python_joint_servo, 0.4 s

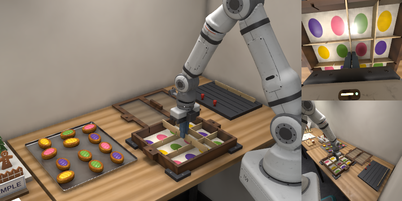R joints 59 28 127 0 25 9, 271 -353 52, 0 0 -100, -93 -37 0, 2. Torso joints 540. Base. Camera 763 860 869, -25 -85 -46, -96 28 1
arm.servo_j([1.033, 0.490, 2.218, 0.000, 0.432, 0.155])
arm.gripper.move(0.002)
torso.move(0.540)
base.move(0.000, 0.000, 0.000)

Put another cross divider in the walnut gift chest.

arm.servo_j([1.032, 0.541, 2.219, 0.000, 0.380, 0.156])
arm.gripper.move(0.000)
